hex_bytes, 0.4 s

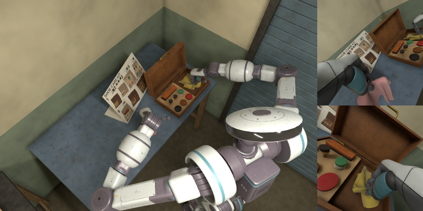R 270 1550 1153, -1 100 0, -77 -1 64, 0, tips 22 49 153, 31 64 155, 5 58 153. L -70 1389 725, 0 100 0, 43 0 -90, 0, tips 20 -46 154, 30 -64 155, 7 -62 153. Base. Camera 1608, 0 85 52, 100 0 0

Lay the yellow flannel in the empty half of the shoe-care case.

7FE711916800800800FFF800800800800800800800800800800800800800800800FFF800800800800800800800800800800800800
